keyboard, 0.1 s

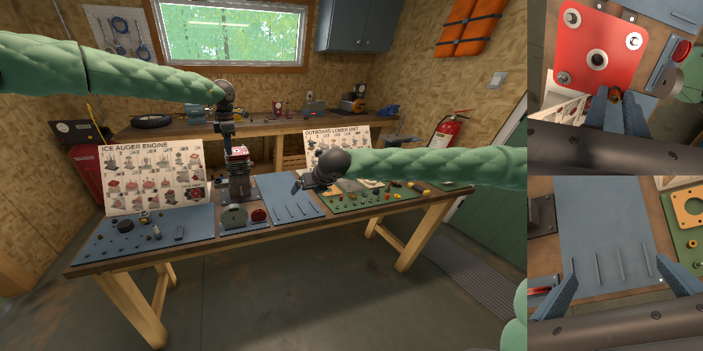R 169 392 562, -14 82 56, 97 0 25, 106. L -142 269 663, 0 100 0, 34 0 -94, 21. Base. Camera 517, 0 50 86, 100 0 0

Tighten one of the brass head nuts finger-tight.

L> x15
